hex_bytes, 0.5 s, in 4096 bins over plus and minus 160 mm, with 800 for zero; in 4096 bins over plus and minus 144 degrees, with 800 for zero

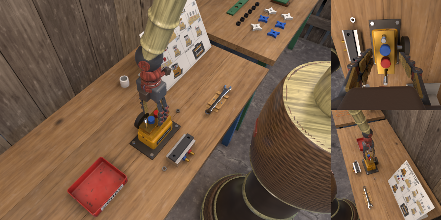R -48 748 547, 0 100 0, -81 1 59, 68. Camera 902, 0 80 60, 100 0 0

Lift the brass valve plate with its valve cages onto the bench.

7FA8048C48008008007B6
